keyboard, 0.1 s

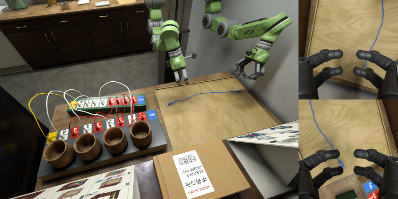R 156 501 555, 32 91 -27, -11 -24 -96, 23, tips 19 -22 131, 18 18 131, -18 17 130, -18 -18 131. L 474 501 580, -27 92 -28, -37 17 91, 22, tips 18 21 131, 18 -17 131, -18 -18 131, -18 18 131. Base. Camera 1544, -3 75 66, 100 4 0

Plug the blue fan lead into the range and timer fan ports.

R> a11 f15 s1 i2 q2 j3 x5 thumb 0 2 0 L> d12 f15 w10 i2 e1 l3 x5 thumb 0 -2 0
